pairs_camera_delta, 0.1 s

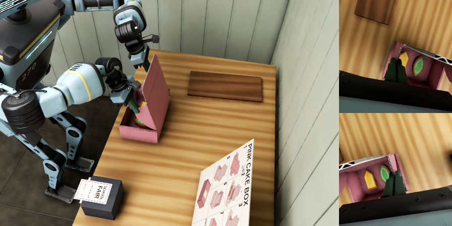R -123 -14 1237, 39 66 64, -30 75 -59, 2. L -78 -170 1368, 39 63 67, -9 75 -66, 2. Base. Camera 1118, -1 -64 -77

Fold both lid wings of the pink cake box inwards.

R: position x=-19 y=+9 z=+17 rotation rx=-2.1 ry=+10.3 rz=-6.3 grip=-2 | L: position x=-19 y=+10 z=+17 rotation rx=-2.9 ry=+8.2 rz=-9.3 grip=-2 | base forward=+0 left=+0 turn_left=+0.0
